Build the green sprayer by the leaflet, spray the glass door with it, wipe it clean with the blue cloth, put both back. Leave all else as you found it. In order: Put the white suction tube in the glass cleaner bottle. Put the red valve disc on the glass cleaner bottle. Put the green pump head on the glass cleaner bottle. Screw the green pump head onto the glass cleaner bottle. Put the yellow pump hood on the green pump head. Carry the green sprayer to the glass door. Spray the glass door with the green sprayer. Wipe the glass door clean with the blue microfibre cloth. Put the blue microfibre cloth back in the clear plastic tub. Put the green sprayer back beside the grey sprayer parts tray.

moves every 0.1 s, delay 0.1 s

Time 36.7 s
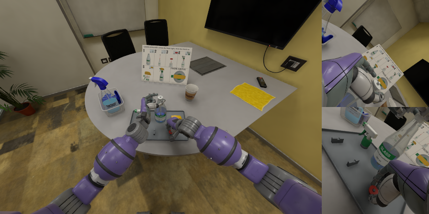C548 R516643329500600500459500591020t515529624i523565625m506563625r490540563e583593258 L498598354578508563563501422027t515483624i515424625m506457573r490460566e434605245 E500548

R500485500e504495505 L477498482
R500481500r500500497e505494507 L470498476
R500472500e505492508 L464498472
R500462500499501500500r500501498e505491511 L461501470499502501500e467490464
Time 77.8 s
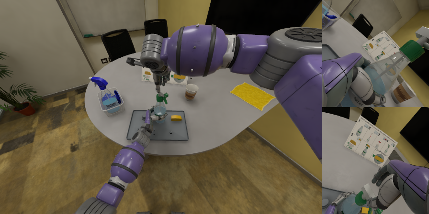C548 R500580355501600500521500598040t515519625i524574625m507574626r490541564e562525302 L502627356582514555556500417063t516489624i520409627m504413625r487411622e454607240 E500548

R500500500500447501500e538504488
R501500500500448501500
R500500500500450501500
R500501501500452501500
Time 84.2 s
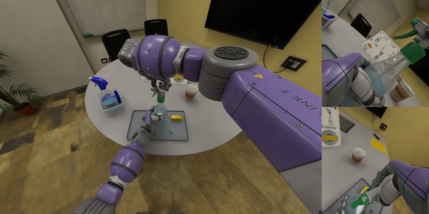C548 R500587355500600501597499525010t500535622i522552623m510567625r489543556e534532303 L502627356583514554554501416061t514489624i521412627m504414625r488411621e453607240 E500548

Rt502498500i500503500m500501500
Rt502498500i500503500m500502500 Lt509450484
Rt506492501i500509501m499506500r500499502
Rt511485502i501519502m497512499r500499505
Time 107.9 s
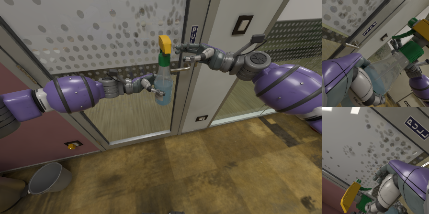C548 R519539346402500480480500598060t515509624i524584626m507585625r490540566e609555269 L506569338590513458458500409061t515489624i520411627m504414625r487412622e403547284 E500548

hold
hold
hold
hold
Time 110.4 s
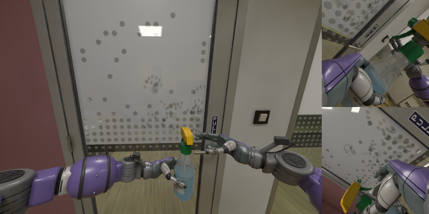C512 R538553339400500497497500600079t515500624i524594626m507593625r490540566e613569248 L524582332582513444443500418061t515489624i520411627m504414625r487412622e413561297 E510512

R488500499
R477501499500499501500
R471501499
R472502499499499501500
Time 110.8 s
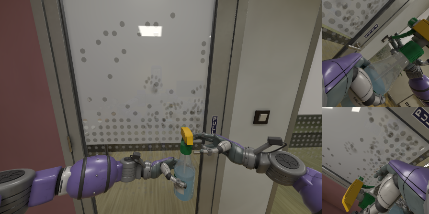C512 R532553338400500496496500600080t515499624i524594626m507594625r490540566e612569249 L524582333582513444443500418061t515489624i520411627m504414625r487412622e413561297 E510512

R476500499
R480500499
R488500499
R495500499
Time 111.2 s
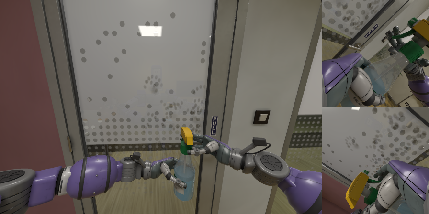C512 R523553338400499495495500600080t515499624i524594626m507594625r490540566e610569253 L524582332582513444443500418061t515489624i520411627m504414625r487412622e413561297 E510512

hold
hold
hold
hold
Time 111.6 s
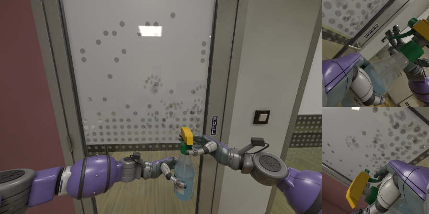C512 R522553338400499495495500600080t515499624i524594626m507594625r490540566e610569254 L524582332582513444443500418061t515489624i520411627m504414625r487412622e413561297 E510512

Rt500506500i500495500m500494500 L499499500
R498500499t500512500i500490500m500488500 L498499499
Rt500512500i500489500m499500500 L497499499
R497500499t500506500i500489500m499503500 L497499500t506451484i499521499r501508499
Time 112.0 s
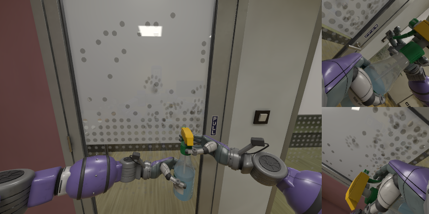C512 R522553338400499495495500600068t515506624i524587626m507590625r490540566e610569254 L523582332582513444443500418061t515489624i521411627m504414625r487412622e412561296 E510512

R497500499t500506500i500498500m499495500 L497499500
Rt501523497i499491499m500481498r500500498
R498500499t503541491i498482497m500473495r500500497 L498499499
R498500499t503545487i498478496m500473494r500500497 L497499500
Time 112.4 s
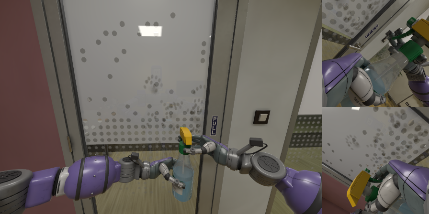C512 R521553337400499495495500600055t516513624i524581625m506586625r490540564e610568254 L522582332582513444443500418061t517489624i519412626m503415625r487413621e412561296 E510512

Rt502544484i498473494m499475493r500500497
Ri498473494m499476494r500500497
Rt501538487i498476495m499478495r500500497 Lt501451484r501508500
R500500500t500533490i499482497m500483496r500501497
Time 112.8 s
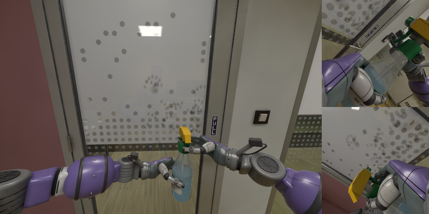C512 R520553337400499495495500600046t517518624i523577625m506580625r490540560e610568254 L522582332582513444443500418060t518489624i519412626m503415625r487413621e411561296 E510512

R499500500501499500500t499523495i499488498m500488498r500500498 L499499499
R493500499501497500500t500508499i500496500m500496500r500500501 L493500498501497500500
R486501498501494500500t500501500i500501500m500501500 L487500497501494500500t500451484i501520500
R478501497501491499500t500500499i500501500 L480500496501491499500
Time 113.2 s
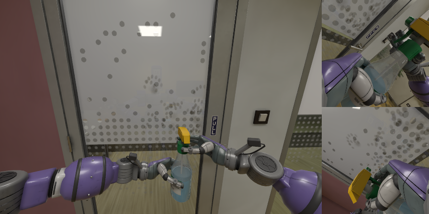C512 R519553337400499493493500600050t516515625i523578626m506581626r490541559e609569255 L520583332583514446446500416061t518489624i519412626m503415625r487413621e410561295 E510512

R474501496501489499500t501502499i500501499m500499499e484505518 L476500496502490499500
R477502497501490500500t501502500i500501500m499498500e486504516 L478500497502491500500
R482502498501492500500t501499500i500504500m499500499r500500501e488504513 L483500498501493500500
R490502498500495500500t501493500i500510500m499506500r500500503 L491500499
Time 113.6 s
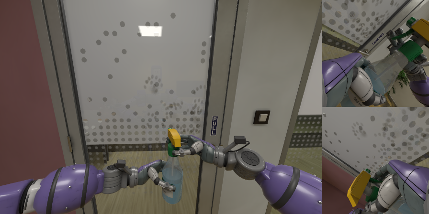C512 R509554336402500479479497598060t515510624i524582625m507588625r490541560e604571261 L512583331590514458457502410061t516489624i519412626m503414625r487413622e401562287 E510512

Rt501492500i500511500m499506500r500500504 L497498500
Rt500494500i500505500r500500504
Rt499499500i500499500m499502500 L500499500500500500500
Rt499502500i500497500r500500502
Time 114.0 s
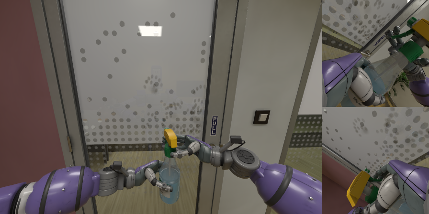C512 R508554335403500477477498597076t516502624i524591625m506595625r490541565e602572263 L510583331590514460459502409061t515489624i520412626m503414625r487412622e399563285 E510512

Rm499500500
Rt500503500i500498500m500498500
R500499500t500508500i500493500m501492500 L500498500
R500498500t500512500i500488500m501488500 L500497500
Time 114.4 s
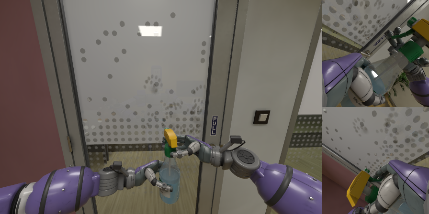C512 R508554335403500477477498597071t515505624i524588625m506595625r490541566e602572263 L510583331591514460459502409061t515489624i520412627m503414625r487412622e399563285 E510512

R500497500t500506500i500493500m501500500 L500497500
R500497500t501517499i499495500m499493500r500500499 L500497500
R500497499t502535494i499488499m499484498r500500497 L500497500
Rt504548486i498479496m499475495 L500497500
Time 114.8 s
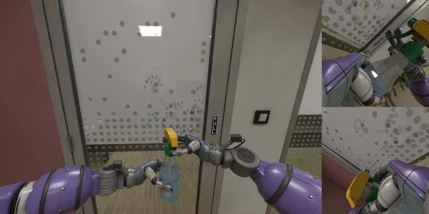C512 R508553335403500477477498597061t515512624i524583626m506592626r490541565e602571263 L510582331591514460459502409061t515489624i520412626m503414625r487412622e399562285 E510512

R501499500t504541487i498478496m500478496r500500497
Rt503542483i498470492m500477494r500500497
Rt502540484i498471493m500478495
Rt501536487i499476495m500482496r500500497
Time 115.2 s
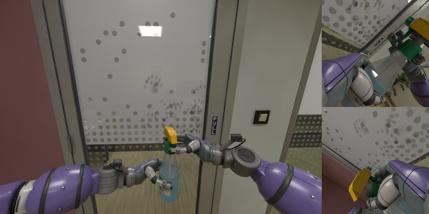C512 R508552335403500477477498597046t516520624i523579625m506582625r490541561e602571263 L510582331591514460459501409061t517489624i519412626m503414625r487413622e399562285 E510512

R500498501t501526493i499485498m500489498 L500498499502500500500
R500493502503500500500t500510499i500495500m500497500r500500501 L499493503505500500500t500451484i502521500r501507499
R500486503507500501500t500501500i500501500m500501500 L497486509508500501500
R499479505511500503500t501500500i500502500m500502500 L496479514511500502500
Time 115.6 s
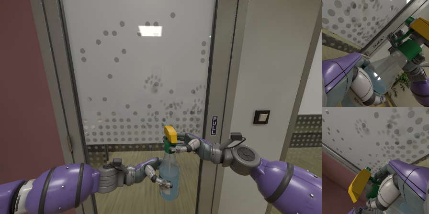C512 R508551335403500477477495597050t516516625i524579625m506583625r490541560e602571263 L510580332591515460459504409061t516489624i520412627m503414625r487413621e398561286 E510512

R499476505513500503500t501503499i500502499m500500499 L496474517514500503500
R499474505513500503500t502504500i499501500 L495471519515500503500
R499475505513500503500t502500500i499504500m499500500r500500501 L495471519514500503500
R499478505511500503500t502492500i499510500m498505500r500500503 L495474516512500503500
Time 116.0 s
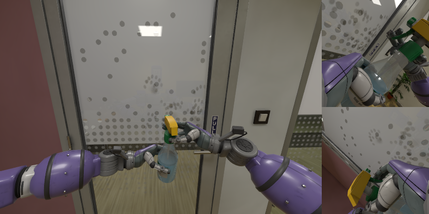C512 R507541337403501477477477595061t515511624i524583625m507590625r490541561e598573266 L508571339590526464459519411061t515489624i520412627m503414625r487412621e399556288 E510512

R499483504508500502500t502492500i500511500m498505500r500500504 L496479513510500502500
R499491502504500501500t501493499i501505500m498504500 L498488507506500501500
R500496500t499498500i501497500m500498500r500500502
Rt499501500m501495500
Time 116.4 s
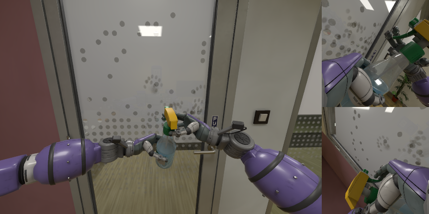C512 R507535339403501477478467592077t516503624i524593625m505596625r490541565e594574269 L507564344589532467458528414061t514489624i521412627m504414625r487412621e400551289 E510512

hold
Rt499504500i500498500m500499500
Rt500512500i499495500m500496500r500500498
Rt501525498i499488500m500489499r500500497
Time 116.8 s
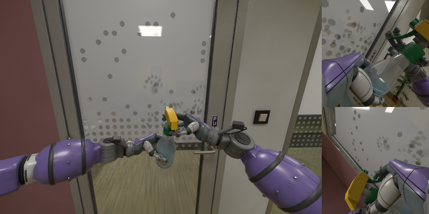C512 R507535339403500477478467592070t515505624i524588625m506592625r490541566e594574269 L507564344589532467458528414061t513489624i521412627m504414625r487412621e400551289 E510512

R501500500t502539493i499481499m500480497 L501500500
R502499500t503545488i499480497m500474495r500500497 L502500500
R503499501i499481497m499480496r500500497 L503499499
R504499501t503544483i498473493m499476494 L503500498
